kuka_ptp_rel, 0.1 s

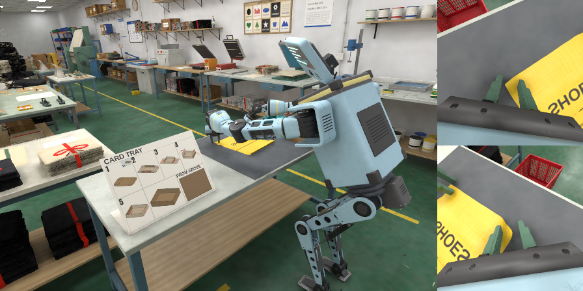R joints 105 4 -75 39 -94 49 -24, 750 1 818, 39 52 -76, 77 -63 -3, 34. L joints 104 21 -60 43 71 -76 -23, 736 227 817, 25 -24 -94, -64 -77 3, 33. Torso joints 355. Base. Camera -514 1234 1474, 71 -58 -40, -65 -76 -5

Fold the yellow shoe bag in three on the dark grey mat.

R: PTP_REL {A1 -0.11, A2 0.07, A3 0.07, A4 0.32, A5 0.10, A6 0.03, A7 0.35}
R: GRIP(25.4)
L: PTP_REL {A1 -0.11, A2 -0.01, A3 0.14, A4 0.16, A5 0.15, A6 -0.10, A7 0.21}
L: GRIP(24.7)
